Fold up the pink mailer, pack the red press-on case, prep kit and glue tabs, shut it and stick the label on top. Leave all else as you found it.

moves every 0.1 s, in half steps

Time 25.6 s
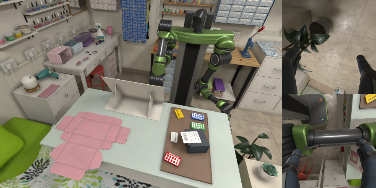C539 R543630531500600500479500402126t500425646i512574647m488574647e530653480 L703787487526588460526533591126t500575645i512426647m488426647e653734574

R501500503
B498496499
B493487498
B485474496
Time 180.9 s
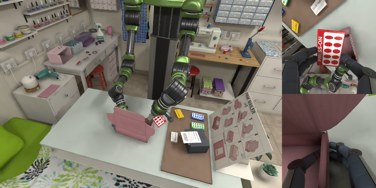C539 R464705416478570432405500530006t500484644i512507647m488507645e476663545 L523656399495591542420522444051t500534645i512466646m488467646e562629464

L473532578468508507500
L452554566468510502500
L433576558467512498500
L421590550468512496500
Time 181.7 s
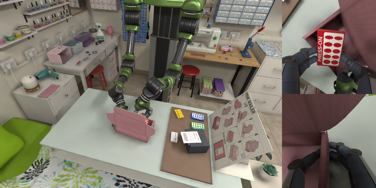C539 R464705416479570432405500530006t500484644i512507647m488507645e476663545 L502680415499600507413502451051t500534645i512466646m488467646e557655491

L454578506484510497500
L470582503490506499500
L485588501
L496586501
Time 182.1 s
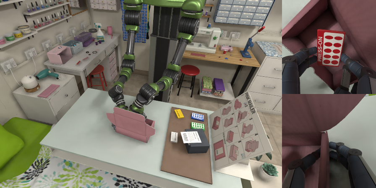C539 R464705416479570432405500530006t500484644i512507647m488507645e476663545 L496695416500600500411500455051t500534645i512466646m488467646e556657496

L499574502
L501552503
L501530503
hold
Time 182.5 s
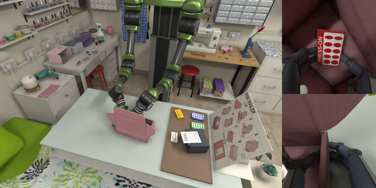C539 R464705416479570432405500530006t500484644i512507647m488507645e476663545 L496705416500600500411500455051t500534645i512466646m488467646e557659497

hold
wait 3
L500498500
L501498498
hold
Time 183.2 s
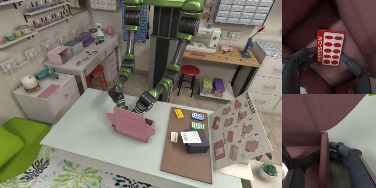C539 R464705416479570432405500530006t500484644i512507647m488507645e476663545 L496706415500600500411500455051t500534645i512466646m488467646e556658497

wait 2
Lt500493498i500505499m500505499
Lt500498500i500502500m500502500
Lt500501500i500499500m500499500
Lt500502500i500498500m500498500
Lt500503500i500496500m500497500
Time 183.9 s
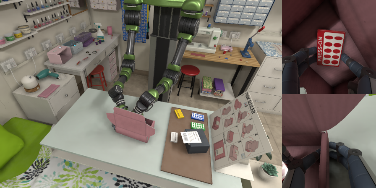C539 R464705416479570432405500530006t500484644i512507647m488507645e476663545 L496706415500600500411500455054t500536645i512465647m488465647e556658497

Lt500504500i500496500m500496500
Lt500506500i500494500m500494500
hold
hold
hold
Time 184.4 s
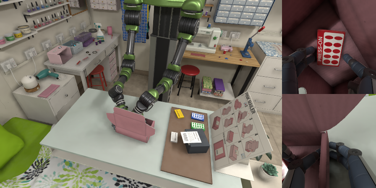C539 R464705416479570432405500530006t500484644i512507647m488507645e476663545 L496706415500600500411500455066t500542645i512459646m488459647e556658497

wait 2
L499494502
L499468502
L501436503
L507406504
